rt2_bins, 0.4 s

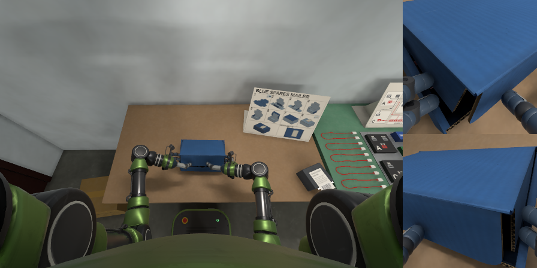R 406 -85 943, 57 47 -68, 37 -88 -30, 96, tips 0 -55 146, 12 59 146, -12 58 146. L 410 93 939, 31 -60 -74, -60 -72 33, 65, tips 0 41 145, 12 -44 147, -12 -39 146. Base. Head 0 60. Camera 97 0 1771, 50 0 -87, 0 -100 0

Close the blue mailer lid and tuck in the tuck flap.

0 129 129 127 128 130 122 49 128 128 128 128 127 128 128 128 128 124 128 140 118 116 135 95 128 134 128 128 122 128 128 121 128 128 128 128 128 128
